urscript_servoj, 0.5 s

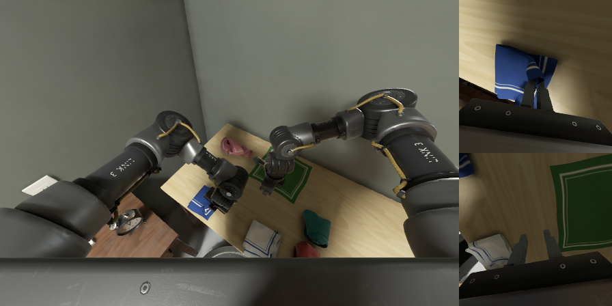R joints 86 22 -117 116 -66 -15 126, 410 -165 881, 0 0 -100, 83 -56 0, 34. L joints 77 -11 -128 100 -76 -22 172, 374 70 805, 19 26 -95, -54 -78 -32, 7. Torso joints 815. Base. Head 0 52. Camera 125 0 1504, 61 0 -79, 0 -100 0
servoj([1.5088, 0.3829, -2.0356, 2.0261, -1.1490, -0.2637, 2.1978]) # right
rq_move(177) # right
servoj([1.3522, -0.1954, -2.2366, 1.7506, -1.3282, -0.3857, 3.0014]) # left
rq_move(239) # left
set_torso([0.815])
set_base([0.000, 0.000, 0.0000])
set_head([-0.0003, 0.9091])

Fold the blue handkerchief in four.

servoj([1.3604, -0.1127, -2.1986, 1.7887, -1.2461, -0.3920, 2.9163]) # left
rq_move(204) # left
